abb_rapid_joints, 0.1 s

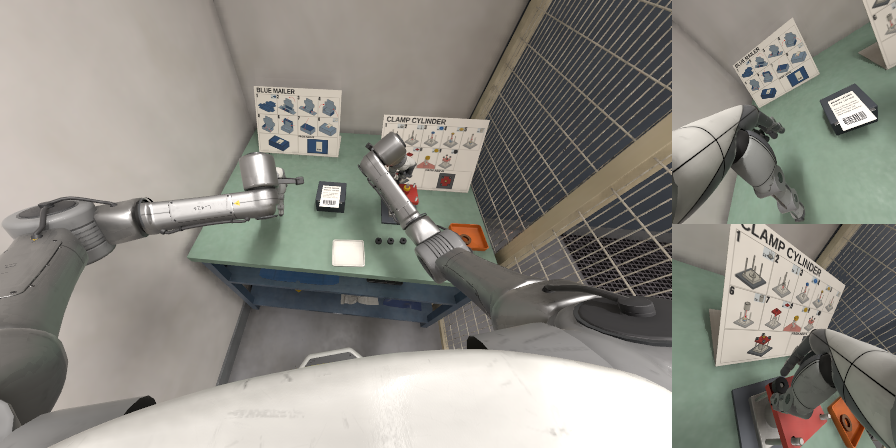R joints 35 15 -15 72 -13 -93 75, 728 -344 141, 0 -1 -100, 50 -87 1, 17, tips 15 27 134, 17 74 135, 7 47 78, -11 43 69. L joints 59 42 -77 112 29 -79 88, 643 83 208, 0 0 -100, -100 0 0, 104, tips 9 10 133, 25 -112 135, 6 -113 135, -11 -113 131. Torso joints 867. Base. Camera 130 -11 755, 57 -9 -82, -16 -99 0
T_ROB_R: MoveAbsJ [35.5,15.1,-14.8,72.0,-12.7,-92.9,75.0], vmax, fine, tool0;
T_ROB_R: g_MoveTo 17.1;
T_ROB_R: Set_thumb [14.8,27.4,133.9];
T_ROB_R: Set_index [16.8,74.1,135.0];
T_ROB_R: Set_middle [7.1,47.2,77.5];
T_ROB_R: Set_ring [-10.5,42.9,68.9];
T_ROB_L: MoveAbsJ [59.0,41.6,-76.5,111.7,28.6,-79.1,87.9], vmax, fine, tool0;
T_ROB_L: g_MoveTo 103.7;
T_ROB_L: Set_thumb [8.8,9.9,133.1];
T_ROB_L: Set_index [24.9,-112.5,134.8];
T_ROB_L: Set_middle [6.5,-112.5,135.3];
T_ROB_L: Set_ring [-11.4,-113.2,131.3];
Set_torso [866.7];
Set_base [0.0,0.0,0.0];

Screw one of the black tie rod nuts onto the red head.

T_ROB_R: MoveAbsJ [30.3,21.4,-16.8,81.7,-0.8,-82.1,55.1], vmax, fine, tool0;
T_ROB_R: g_MoveTo 17.2;
T_ROB_R: Set_thumb [15.0,27.5,133.9];
T_ROB_R: Set_index [16.7,74.0,134.9];
T_ROB_R: Set_middle [7.1,47.4,78.9];
T_ROB_R: Set_ring [-10.5,43.2,70.3];
T_ROB_L: MoveAbsJ [58.9,41.6,-76.6,111.7,28.5,-79.1,87.9], vmax, fine, tool0;
